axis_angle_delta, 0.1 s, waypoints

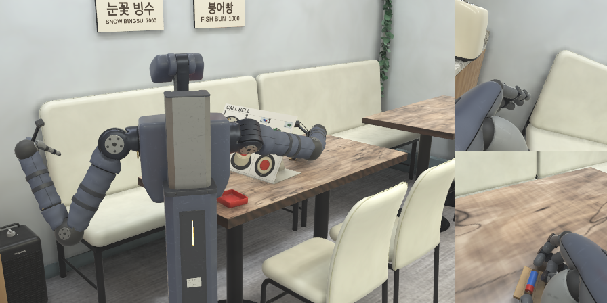R 618 -579 8, 19 50 -85, 93 -36 0, 25, tips 16 19 107, 16 74 108, 6 43 74, -10 40 66, -22 39 60. L 343 491 196, 73 -51 -45, -64 -74 -19, 96, tips 15 12 123, 21 -106 124, 4 -106 125, -13 -107 122, -28 -104 102. Base. Camera -1554 152 713, 94 -18 -28, -19 -98 -1

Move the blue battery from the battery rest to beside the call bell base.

right position: -0.1 0.0 -0.2; rotation: -0.10 0.05 0.99 0.5; gripper: 2.4; thumb: 0.0 0.2 -0.1; index: 0.0 -0.2 0.0; middle: 0.0 0.0 0.0; ring: 0.0 0.0 0.0; little: 0.0 0.0 0.0
left position: 0.0 0.0 0.0
base: 0.1 0.0 0.0
